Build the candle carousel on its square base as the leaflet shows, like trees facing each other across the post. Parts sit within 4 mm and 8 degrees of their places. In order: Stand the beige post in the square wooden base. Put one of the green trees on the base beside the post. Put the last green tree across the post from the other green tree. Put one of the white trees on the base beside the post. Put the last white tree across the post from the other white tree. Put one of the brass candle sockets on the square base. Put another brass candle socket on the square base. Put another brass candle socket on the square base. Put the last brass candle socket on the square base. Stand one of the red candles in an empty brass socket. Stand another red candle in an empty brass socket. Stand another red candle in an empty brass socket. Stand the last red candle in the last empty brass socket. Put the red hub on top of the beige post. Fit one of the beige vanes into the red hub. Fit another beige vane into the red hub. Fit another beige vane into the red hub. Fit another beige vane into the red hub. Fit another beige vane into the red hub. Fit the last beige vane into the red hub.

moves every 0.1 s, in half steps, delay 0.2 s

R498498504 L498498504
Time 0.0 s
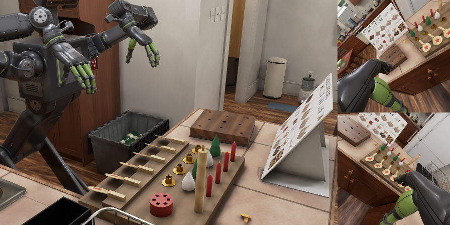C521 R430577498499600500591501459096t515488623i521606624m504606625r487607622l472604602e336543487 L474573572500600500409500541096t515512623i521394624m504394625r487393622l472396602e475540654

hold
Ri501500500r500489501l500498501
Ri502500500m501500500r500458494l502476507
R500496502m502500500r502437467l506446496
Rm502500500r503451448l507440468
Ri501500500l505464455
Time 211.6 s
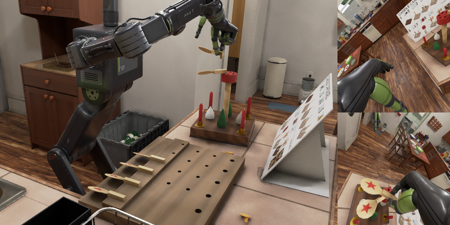C521 R549556551500600504573497568001t515534624i516556626m506545563r490543556l478542550e474538491 L549557643500600500409500542096t515512623i521394624m504394625r487393622l472396602e511553713

R516540523502504498500
R509544511
R502538506500502500500
R498522502
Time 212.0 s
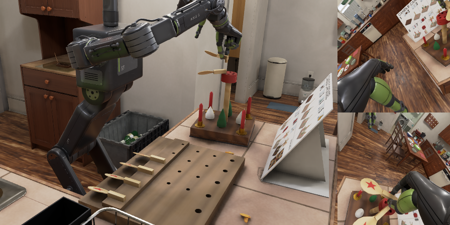C521 R554563559501600505576496565001t515534624i516556626m506545563r490543556l478542550e479539496 L549557643500600500409500542096t515512623i521394624m504394625r487393622l472396602e511553712

hold
hold
hold
hold
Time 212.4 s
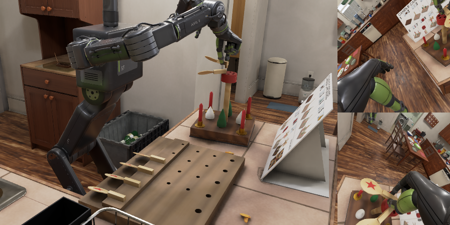C521 R555567559501600505576496564001t515534624i516556626m506545563r490543556l478542550e480542495 L549557643500600500409500542096t515512623i521394624m504394625r487393622l472396602e511553713

hold
R496498496
R496498494
R496498496
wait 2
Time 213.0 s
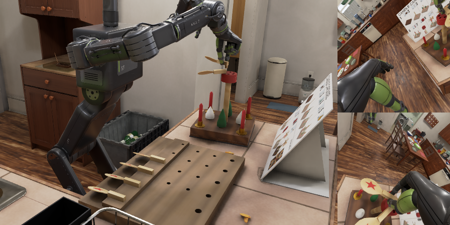C521 R555567559501600505576496564001t515534624i516556626m506545563r490543556l478542550e480542495 L549557643500600500409500542096t515512623i521394624m504394625r487393622l472396602e511553713

R494506500500500498500
R492512503502502496500
R494512500
R496508498
R500508498e502498502
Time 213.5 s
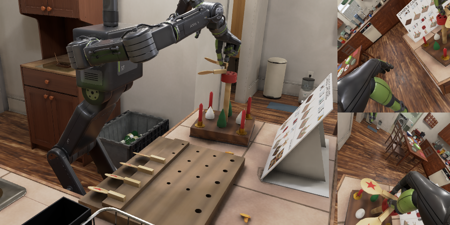C521 R554569559502600505577495564001t515534624i516556626m507545563r490543556l478542550e479543494 L549557643500600500409500542096t515512623i521394624m504394625r487393622l472396602e511553713

R502508500
R500506500500500500500
hold
R496500498
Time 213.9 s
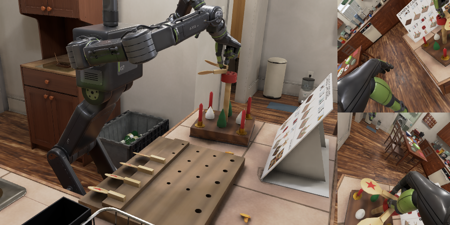C521 R555571559503600506577495564001t515534624i516556626m506545563r490543556l478542550e479543494 L549557643500600500409500542096t515512623i521394624m504394625r487393622l472396602e511553713

hold
hold
hold
R496506500
R496512500
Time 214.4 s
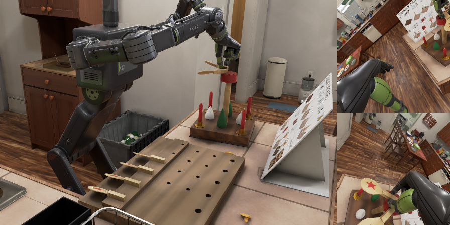C521 R555572559502600505577495564001t515534624i516556626m506545563r490543556l478542550e479543494 L549557643500600500409500542096t515512623i521394624m504394625r487393622l472396602e511553713

R496508498
hold
R498498498
hold
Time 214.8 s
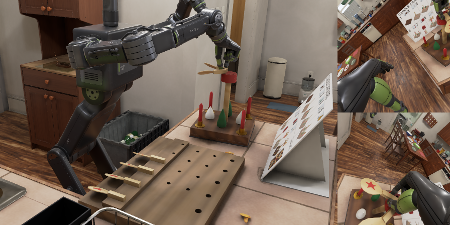C521 R555574559502600505577495564001t515534624i516556626m506545563r490543556l478542550e479544493 L549557643500600500409500542096t515512623i521394624m504394625r487393622l472396602e511553713

hold
Rt502510497i502490496
Rt501503499i501496499
Rt500499500i500501500
Rt499497500i499503500
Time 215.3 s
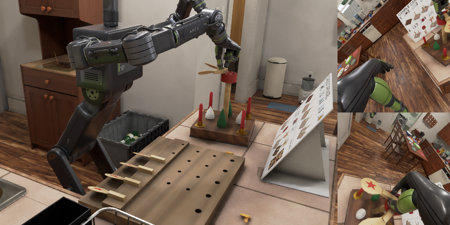C521 R555574559502600505577495564002t515534624i516556626m506545563r490543556l478542550e479544493 L549557643500600500409500542096t515512623i521394624m504394625r487393622l472396602e511553713

Rt500495500i499505500
Rt500491500i499512499m500499505r500498504l500498504
Rt500495500i499509500m500499504r500499503l500499503
Rt500498500m500499507r500498506l501498505
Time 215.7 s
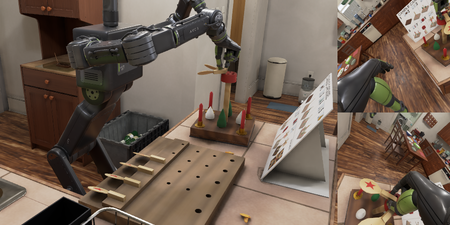C521 R555574559502600505577495564008t515529624i516560626m507545563r490543556l478542551e479544493 L549557643500600500409500542096t515512623i521394624m504394625r487393622l472396602e511553713

R496496498t500501500m500501504r500499504l501499503
R496480498i500499500m500501504r500500504
R494462496m500500502r500500502l500500502
R489456489500498500500m500500502r500500502
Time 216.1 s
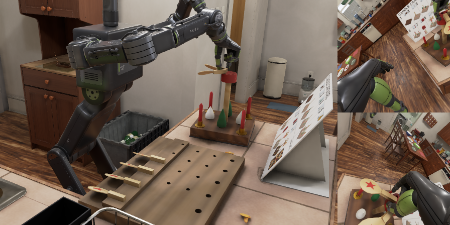C521 R555573559502600505577495564016t515526624i515568626m507544570r490541562l478539556e479544493 L549557643500600500409500542096t515512623i521394624m504394625r487393622l472396602e511553713

R480458479500496500500m500500502r500500502l500500502
R469470458500496500500r500500502
R456484441498492500500l501500501e461504465
R444500424498490500500m499499501r500499501l501500501e447510454
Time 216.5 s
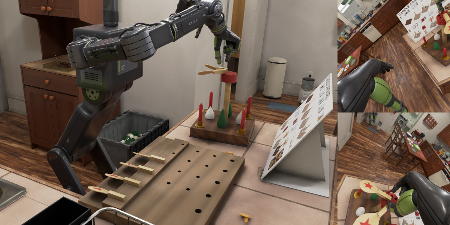C521 R552565556502600505576495565015t515526624i515568626m507544573r490541565l478539558e478541493 L549557643500600500409500542096t515512623i521394624m504394625r487393622l472396602e511553713

R438514414498488500500
R436526412498488502500
R436530414498488502500m500500501
R438534414498488502500
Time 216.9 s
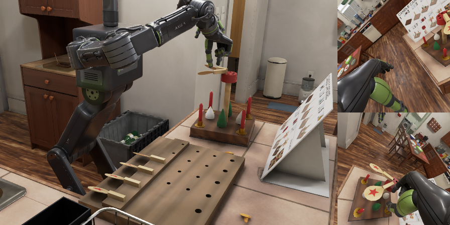C521 R541566539502600504571496571014t515526624i515567626m506544574r490540566l479539559e466544483 L549557642500600500409500542096t515512623i521394624m504394625r487393622l472396602e511553713

R438538416498488500500e427530465
R438542416498488500500e428526471
R438542416498490502500
R440544418498490502500
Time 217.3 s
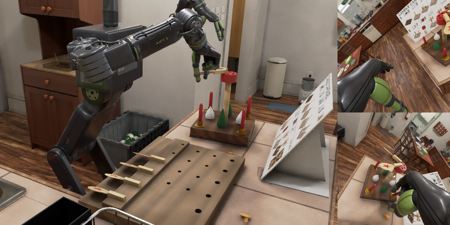C521 R528574520501600503564497577014t515526624i515567626m506543574r490540566l479539559e451552473 L549557643500600500409500542096t515512623i521394624m504394625r487393622l472396602e511553713

R442546418498488500500
R442548420498488500500
R442550420498490502500
R442554422498490502500e446514496
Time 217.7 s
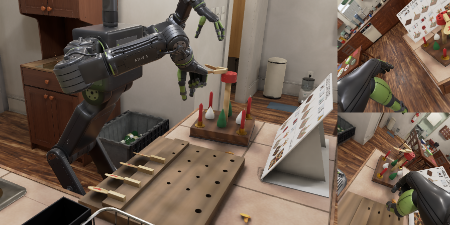C521 R516585501501600502557498582014t515526624i515567626m506543574r490540566l479539559e436559468 L549557642500600500409500542096t515512623i521394624m504394625r487393622l472396602e511554713

R444558424498490500500e450512500
R445562428498490500500e454514501
R449568433498490500500e462516503
R458572443498492500500e474514502
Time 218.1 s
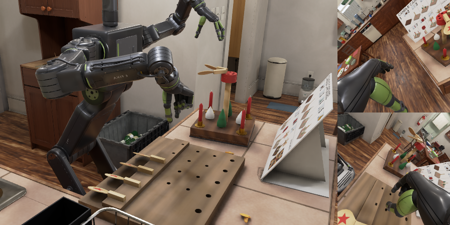C521 R504597484500600501551499586014t515526624i515567626m506543574r490540566l479539559e424563467 L549557642500600500409500542096t515512623i521394624m504394625r487393622l472396602e511553713

R467572454498494502500
R478562471498496500500
R489546487498498500500
R496524498
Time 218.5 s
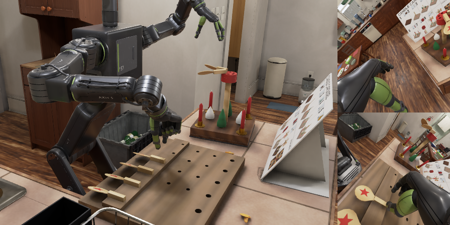C521 R496613472500600501546499589014t515526624i515567626m506543574r490540566l479539559e417566467 L549557642500600500409500542096t515512623i521394624m504394625r487393622l472396602e511553713

R498504502
hold
hold
hold
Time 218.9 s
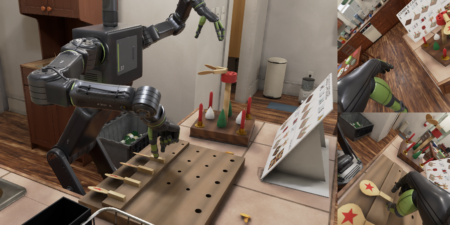C521 R496618471500600500545500589014t515526624i515567626m506543574r490540566l479539559e417568468 L549557642500600500409500542096t515512623i521394624m504394625r487393622l472396602e511553713

hold
R500498502
R500498504
hold
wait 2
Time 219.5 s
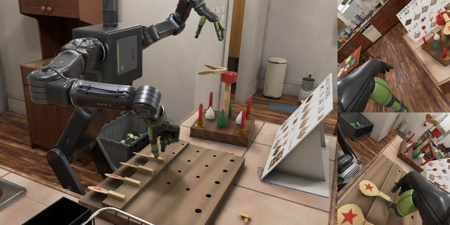C521 R496618471500600500546500589014t515526624i515567626m506543574r490540566l479539559e417568468 L549557642500600500409500542096t515512623i521394624m504394625r487393622l472396602e511553713

R498510502t500505500i500494500
R498524502
R498526502i500493500
R500520500t500504500i501493500
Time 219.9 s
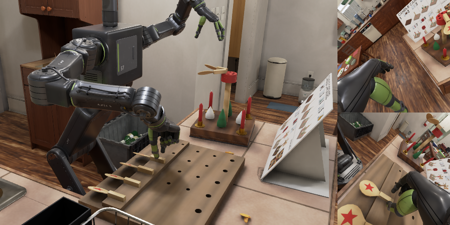C521 R496619471500600500546500589010t515529624i515564626m506543574r490540566l479539559e417568468 L549557642500600500409500542096t515512623i521394624m504394625r487393622l472396602e511553713

R500512500t500504500i501493500
Rt500504500i501493499
Rt500501500i500497499
Rt500506498i501493497m500500499r500500499l500500499
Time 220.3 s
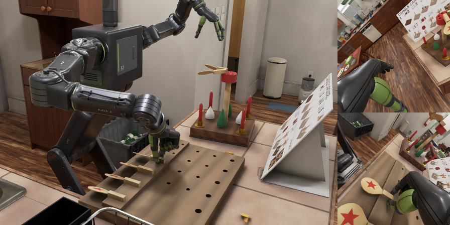C521 R496623471500600500546500589003t515532625i516557626m506544575r490540566l479539559e417569468 L549557642500600500409500542096t515512623i521394624m504394625r487393622l472396602e511553713

Rt501511496i502489496m500500497r500500497l500500497
Rt501514495i502487495
Rm500500497r500500497l501500497
Rm500500497r500500497
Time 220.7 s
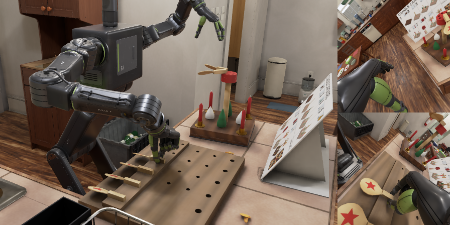C521 R496624471500600500546500589001t515533624i516555625m506544573r490540564l479539557e417569468 L549557642500600500409500542096t515512623i521394624m504394625r487393622l472396602e511553713

Rm500500497r500500497l501501498
Rm500500497r500500497l500500498
R498496502
R498486502m500500497r500501497l500500498
R498474502
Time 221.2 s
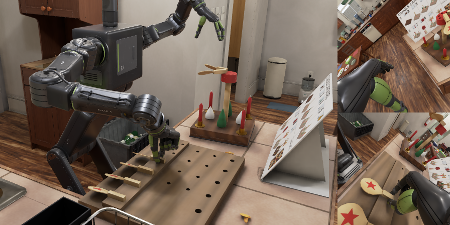C521 R496624471500600500546500589001t515534624i516555625m506544569r490540560l479540554e417569468 L549557642500600500409500542096t515512623i521394624m504394625r487393622l472396602e511553713

R498462502m500500497l500501498
R500450504t502512496m500500497r500501498
R507432512500506500500
R516416521500510500500
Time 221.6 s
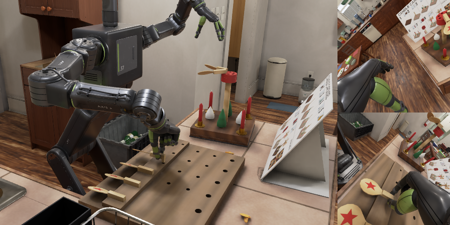C521 R496619471500600500546500589001t515534624i516555625m506544566r490541558l479540552e417568468 L549557642500600500409500542096t515512623i521394624m504394625r487393622l472396602e511553713

R525408534500516500500m500501499r499502499l500501500e510476497
R533408546500520500500e514474497
R540414555500524500500
R544422561502528500500
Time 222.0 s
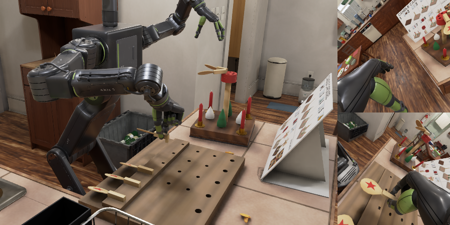C521 R499602476500600500552500585001t515534624i516555625m506544563r490542556l478541551e418564467 L549557642500600500409500542096t515512623i521394624m504394625r487393622l472396602e511553713

R549426565502532500500
R551432567502534500500
R553436570502534500500
R553438572502534498500e553464506
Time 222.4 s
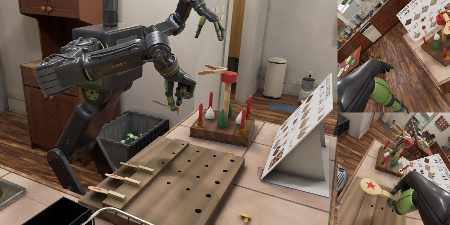C521 R509585489500600500569500573002t515534624i516555625m506545563r490543556l478542551e424560467 L549557642500600500409500542096t515512623i521394624m504394625r487393622l472396602e511553713

R553442574500536498500
R556446576500536500500
R558448576502536500500
R558450576502538500500
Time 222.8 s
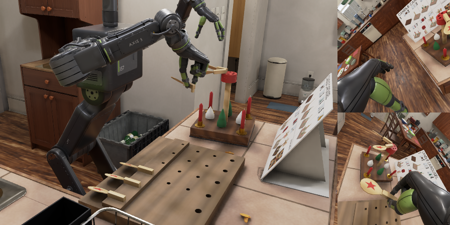C521 R521572504500600500585500552002t515534624i516555625m506545563r490543556l478542551e435553469 L549557642500600500409500542096t515512623i521394624m504394625r487393622l472396602e511553713

R558454576502538498500
R558456576500538498500e575444545
R556460578500538500500e574442553
R556464578500538498500e575444563
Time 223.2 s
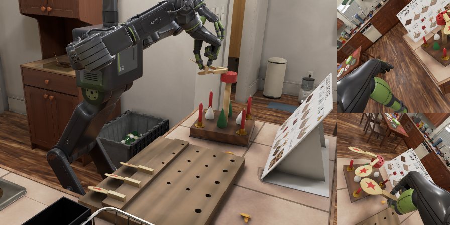C521 R534561521500600501596500527002t515534624i516555625m506545563r490543556l478542551e452543475 L549557643500600500409500542096t515512623i521394624m504394625r487393622l472396602e511553713

R558470576500538498500e571450569
R555476574502536500500e570454577
R553486574502536500500e566462584
R551498571500534498500
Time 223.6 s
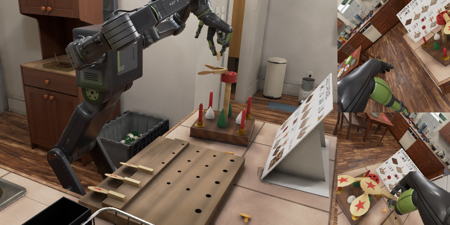C521 R547554539501600500600499498002t515534624i516555625m506545563r490543556l478542551e468530489 L549557643500600500409500542096t515512623i521394624m504394625r487393622l472396602e511553713

R544514559500530498500
R535528548500524498500
R525544534500518498500
R516554523500512500500
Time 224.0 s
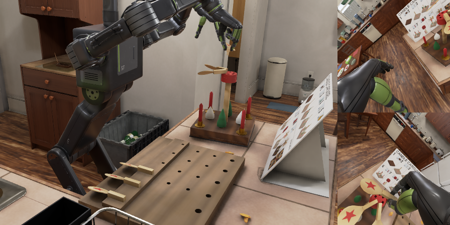C521 R558554554501600500596499473002t515534624i516555625m506545563r490543556l478542551e481525507 L549557643500600500409500542096t515512623i521394624m504394625r487393622l472396602e511553713

R507552512500508500500
R500542504e508512503
R498524500
hold
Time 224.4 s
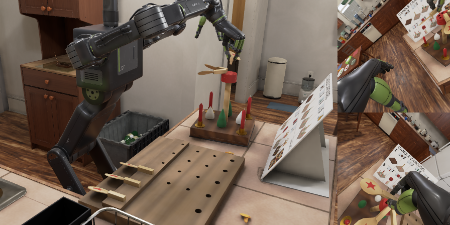C521 R563565560501600500593499463002t515534624i516555625m506545563r490543556l478542551e486528513 L549557643500600500409500542096t515512623i521394624m504394625r487393622l472396602e511553712

hold
hold
hold
hold
R496498498
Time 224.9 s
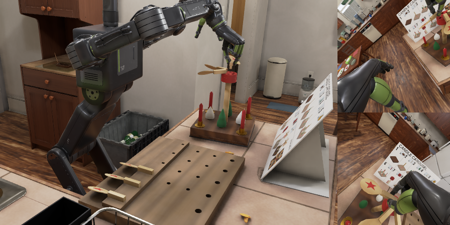C521 R563568560502600500593499463002t515534624i516555625m506545563r490543556l478542551e486529513 L549557643500600500409500542096t515512623i521394624m504394625r487393622l472396602e511553712

R494498496
hold
hold
hold
R496502502498500496500
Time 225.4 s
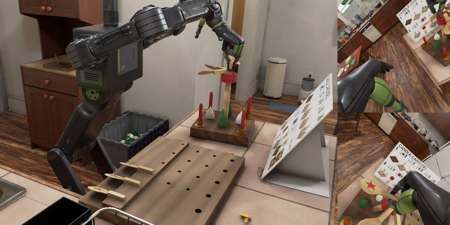C521 R563568560502600500593499463002t515534624i516555625m506545563r490543556l478542551e486529512 L549557643500600500409500542096t515512623i521394624m504394625r487393622l472396602e511553712

R496506502498500494500
R496506500
R496506498
R498508496
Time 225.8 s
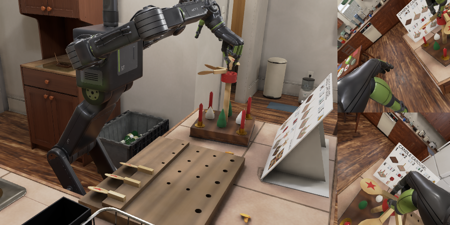C521 R563569560504600499593496463002t515534624i516555625m506545563r490543556l478542551e486529512 L549557643500600500409500542096t515512623i521394624m504394625r487393622l472396602e511553712

R500508494
R498506496
R496504498
R496502500
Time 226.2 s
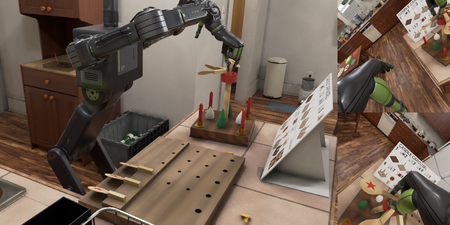C521 R563571560504600499593496463002t515534624i516555625m506545563r490543556l478542551e486530511 L549557643500600500409500542096t515512623i521394624m504394625r487393622l472396602e511553712

hold
hold
hold
R496504498
R496510498
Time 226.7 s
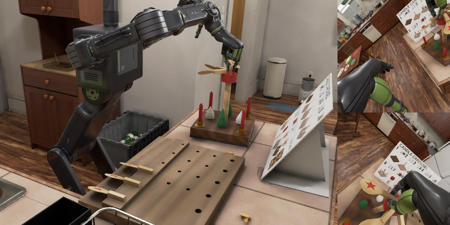C521 R563572560504600499593496463002t515534624i516555625m506545563r490543556l478542551e486530511 L549557643500600500409500542096t515512623i521394624m504394625r487393622l472396602e511553712

R496508498
hold
R498498498
hold
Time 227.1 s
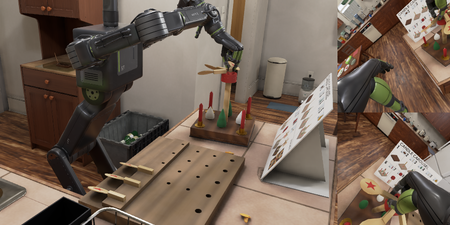C521 R563574560504600499593496463002t515534624i516555625m506545563r490543556l478542551e487531511 L549557643500600500409500542096t515512623i521394624m504394625r487393622l472396602e511553712

hold
Rt502509498i502490497
Rt501503499i501497499
Rt500499500i500501500
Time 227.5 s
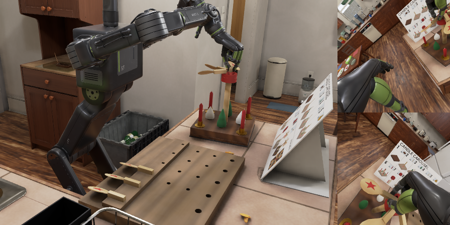C521 R563574560504600499593496463002t515534624i516555625m506545563r490543556l478542551e487531511 L549557643500600500409500542096t515512623i521394624m504394625r487393622l472396602e511553712

Rt499497500i499503500
Rt500495500i499505500
Rt500491500i499511499m500498503r500498504l501498502
R496498498t500496500i499509500m500499504r500499504l501498505
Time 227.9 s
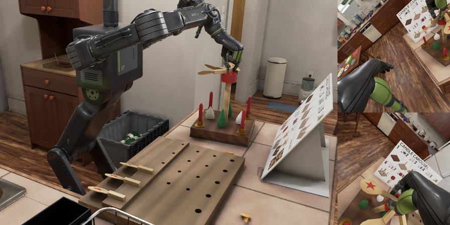C521 R563574560504600499593496463006t515531624i516558626m506545563r490543556l478542551e487531511 L549557643500600500409500542096t515512623i521394624m504394625r487393622l472396602e511553712

Rm500499507r500498507l501498505
R496496498l500499502
R496480498m500500503r500501503l500500502
R496464496m500500502r500500502l500500502
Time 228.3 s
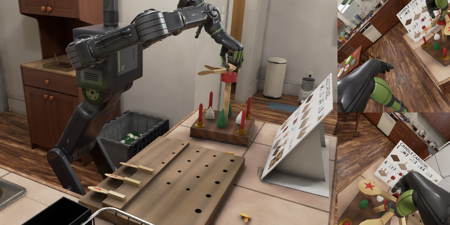C521 R563574560504600499593496463015t515526624i515568626m506543569r490541562l479539556e487531511 L549557643500600500409500542096t515512623i521394624m504394625r487393622l472396602e511553712

R489458491500496500500m500500502r500500502
R480462479500492500500m500500502l500500502
R467470458502484498500m500500502r500500501
R456480441504476498500m500500502e449504429
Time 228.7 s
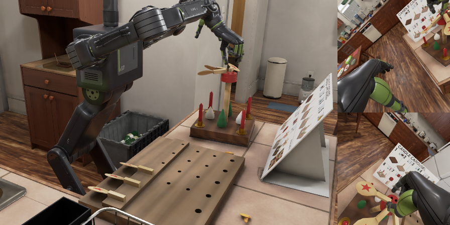C521 R562567558504600499594496465015t515526624i515568626m506543571r490541565l478539558e485529510 L549557643500600500409500542096t515512623i521394624m504394625r487393622l472396602e511553712

R445496426506472500500
R436508418506468500500m500501501
R434518414504466500500
R436524414504464502500
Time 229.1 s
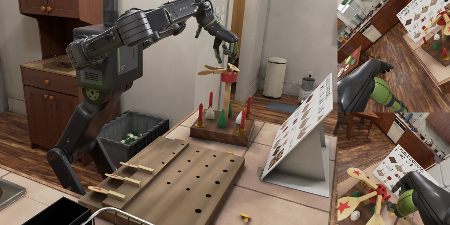C521 R552564545505600503598496483015t515526624i515568626m507543573r490541566l478539559e475530495 L549557642500600500409500542096t515512623i521394624m504394625r487393622l472396602e511553712

R436528416504466502500e413548436
R438530418504466502500e414546448
R438532418504466502500e415546458
R438534418504466502500
